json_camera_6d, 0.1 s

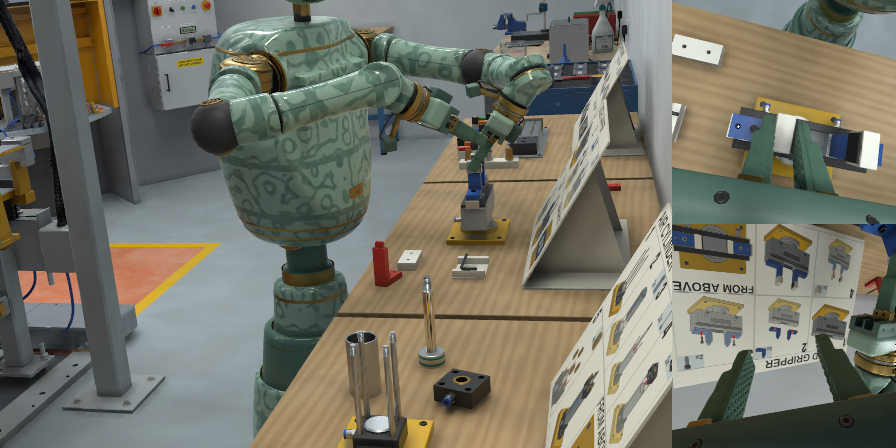R 247 -160 1704, 82 39 41, -34 -24 91, 55. L 286 -124 1919, -46 81 38, 25 -29 92, 16. Base. Camera 610, -9 -96 -28
{"right": {"position": [0.247, -0.160, 1.704], "rotation": [-0.455, 0.888, 0.061, -0.345, -0.239, 0.908], "gripper": 0.055}, "left": {"position": [0.286, -0.124, 1.919], "rotation": [-0.854, -0.516, 0.069, 0.250, -0.289, 0.924], "gripper": 0.016}, "base": [0.000, 0.000, 0.000]}

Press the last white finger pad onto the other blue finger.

{"right": {"position": [0.247, -0.160, 1.704], "rotation": [-0.455, 0.888, 0.061, -0.345, -0.239, 0.908], "gripper": 0.055}, "left": {"position": [0.286, -0.122, 1.921], "rotation": [-0.855, -0.515, 0.068, 0.249, -0.290, 0.924], "gripper": 0.000}, "base": [0.000, 0.000, 0.000]}
